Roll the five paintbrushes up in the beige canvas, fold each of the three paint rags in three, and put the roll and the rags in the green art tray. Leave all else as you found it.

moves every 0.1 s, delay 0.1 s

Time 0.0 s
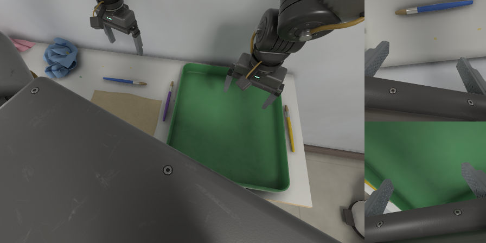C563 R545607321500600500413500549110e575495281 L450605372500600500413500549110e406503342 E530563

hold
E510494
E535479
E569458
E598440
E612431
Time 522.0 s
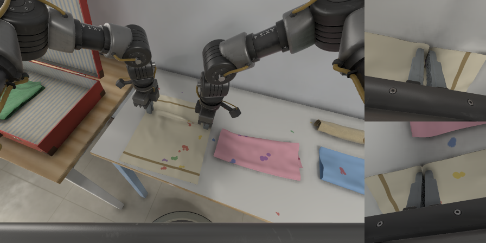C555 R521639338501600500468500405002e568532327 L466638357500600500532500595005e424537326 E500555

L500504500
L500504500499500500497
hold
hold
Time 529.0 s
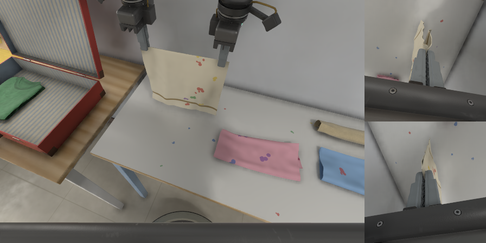C555 R526577350502600506467507406002e574492309 L470578369502600507533493594002e431501314 E500555

R499520497 L499520497
R499520496e500508505 L498519496
R497517491499500500500 L496517491
R495515485 L495514486499500500500e486503500
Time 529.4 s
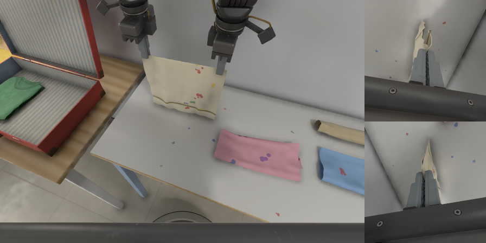C555 R526584349502600506467506406002e574495310 L469584368502600507533493594002e429504316 E500555

R493513482499500500500 L493513483
R494513482499500500500 L493513482498500501500
R494512483 L494513483
R494511484499500501500 L494512484
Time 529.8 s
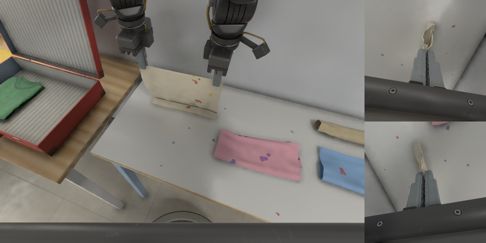C555 R523590341502600505467505406002e575497312 L467590361501600505533495594002e422505316 E500555

R494510484498500501500 L494510484499500500500
R494510484 L494510484
R494511484 L494510484498500501500
R495512485499500500500 L494511484
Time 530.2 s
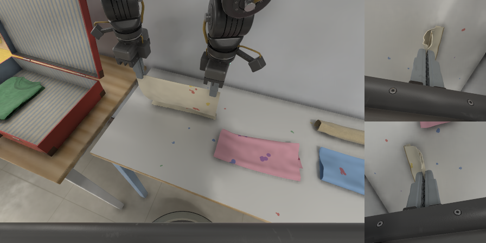C555 R521594335501600503467503406002e574500314 L465594355501600504533496594002e417507316 E500555

R495513484498500501500 L494512484
R495512484 L494513484499500500500
R494512484 L494512485498500500500
R494512484499500500500e494504503 L494512484
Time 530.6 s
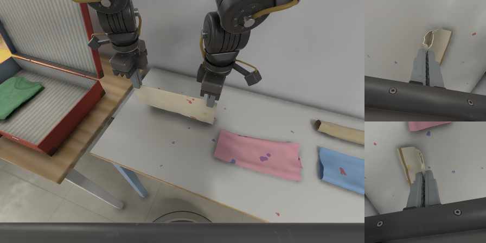C555 R519598330500600502467501406002e574502315 L463599349500600502533498594002e414509316 E500555

R494512484498500500500 L494512485
R495512484 L494512484499500501500
R495512485498500501500 L494512485498500501500e495503500
R495513485 L494513485498500501500
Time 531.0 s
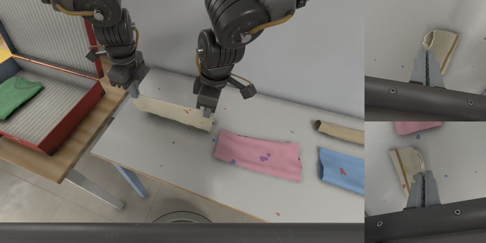C555 R517603324500600500467500406002e572504317 L461603343500600501533499594002e410511316 E500555

R495513486498500501500 L495513486498500501500
R494513485498500500500 L495513485498500501500
R494512485498500501500 L494512486498500500500
R495512485498500501500 L494513485498501500500
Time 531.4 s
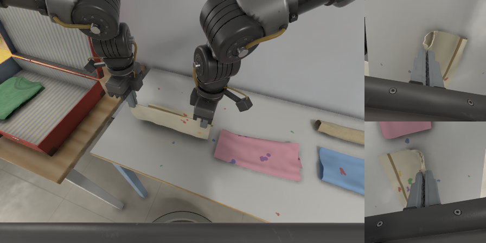C555 R514609317499600497467497406002e569509319 L458609337499600498533502594002e407514317 E500555

R495512485498500501500 L495513485498501501500
R496512486498500500500 L495512486498500501500
R497508491 L496507491
L498503496
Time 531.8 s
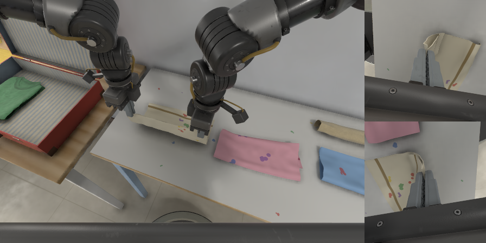C555 R513613312498600495467495406002e567513321 L456614332498600495533505594002e405517317 E500555

hold
hold
hold
hold
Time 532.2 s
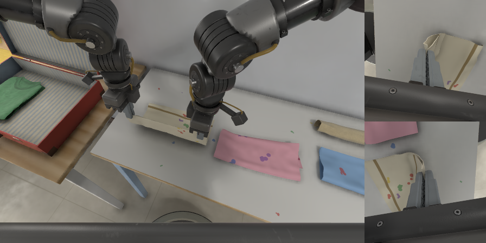C555 R513613312498600495467495406002e567513321 L456614332498600495533505594002e405517317 E500555

hold
hold
hold
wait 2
R502501504499500500500 L502501505
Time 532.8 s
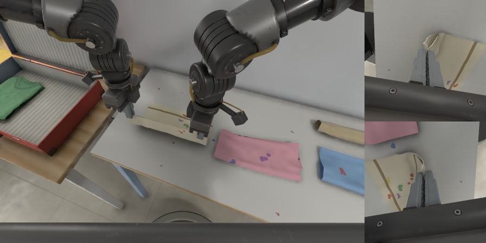C555 R513613312498600495467495406002e567513321 L456614332498600495533505594002e405517317 E500555

R505502509 L505502509499500500500
R507503512499500501500 L507502512
R507503513499500501500 L507502513499500501500
R506502512e508501500 L506502513
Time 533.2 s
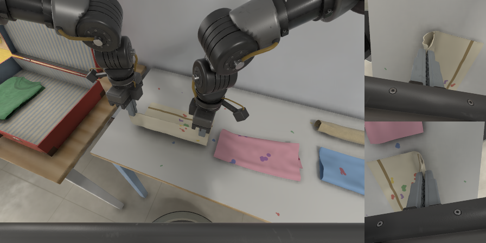C555 R515614316497600493467493406002e570514321 L458614336498600494533506594002e409518318 E500555

R506503512e505500500 L505503511
R504507510 L504508509
R503512508 L504512508
R504510511499500500500 L504510511499500500500
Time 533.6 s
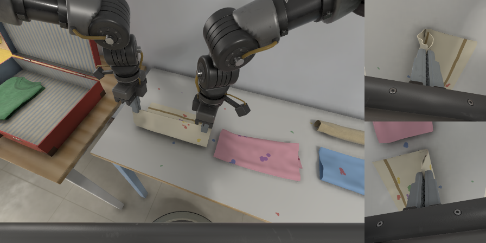C555 R516617321497600493467493406002e571516322 L460618340497600494533507594002e412521320 E500555

R506504515498500501500 L505504515498500501500
R507499518497500501500 L506500518497500501500
R507499517497500501500 L507499517
R506502516498500501500 L506501516498500501500
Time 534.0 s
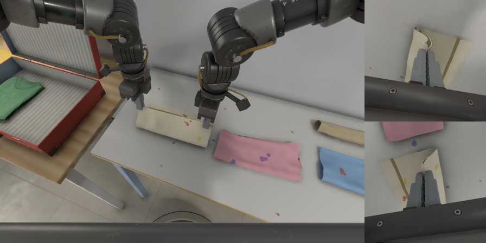C555 R518618326496599490467490406002e573518322 L462618345497600491533510594002e416522322 E500555

R504504514498500501500 L504504514498500501500
R504505512498500501500 L504505513498500501500
R505505512498500501500 L504505513498500501500
R505506512498500501500 L505505512498500501500
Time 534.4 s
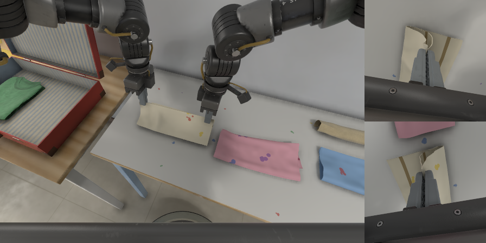C555 R521620332495599487467486406002e576520323 L464620351496599488533513594002e425525323 E500555

R505506512498500501500 L505506512498500501500
R504507511498500500500 L504507511498500501500
R503508510498500500500 L503508510
R503509509498500500500 L503509509498500501500
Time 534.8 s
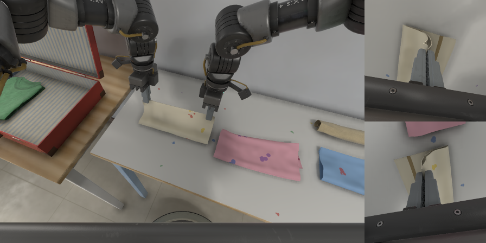C555 R522623336494599484468483407002e575523323 L466623356494599485532516593002e431528325 E500555

R503509509 L503509509
R503509509499500501500 L503510509
R504510509498500501500e496507502 L503510509499500500500
R503511508498500501500e496507502 L503511508498500501500
